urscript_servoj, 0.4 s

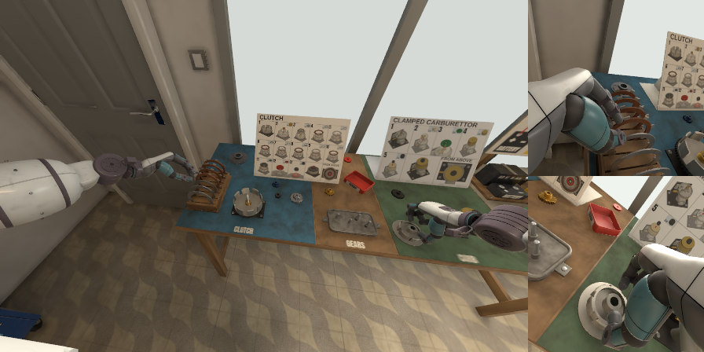R joints 66 90 -75 113 51 -31 41, 565 -518 38, 0 0 -100, 100 7 0, 25, tips 24 27 134, 25 90 135, 8 55 93. L joints 68 81 -70 105 123 -18 6, 658 371 128, 6 -71 -70, -100 -4 -4, 13, tips 21 -42 154, 30 -75 154, 6 -75 154. Torso joints 498. Base. Head 6 46. Camera 184 9 647, 69 8 -72, 11 -99 0
servoj([1.1546, 1.5652, -1.3101, 1.9722, 0.8953, -0.5406, 0.7099]) # right
rq_move(201) # right
set_thumb([0.024, 0.027, 0.134]) # right
set_index([0.025, 0.090, 0.135]) # right
set_middle([0.008, 0.055, 0.093]) # right
servoj([1.1877, 1.4148, -1.2286, 1.8275, 2.1423, -0.3216, 0.0977]) # left
rq_move(228) # left
set_thumb([0.021, -0.042, 0.154]) # left
set_index([0.030, -0.075, 0.154]) # left
set_middle([0.006, -0.075, 0.154]) # left
set_torso([0.498])
set_base([0.000, 0.000, 0.0000])
set_head([0.1093, 0.7990])

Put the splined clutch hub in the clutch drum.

servoj([1.1426, 1.5557, -1.3163, 1.9632, 0.8670, -0.5279, 0.7310]) # right
set_thumb([0.024, 0.027, 0.133]) # right
set_base([0.000, 0.000, 0.0002])
set_head([0.1075, 0.7990])
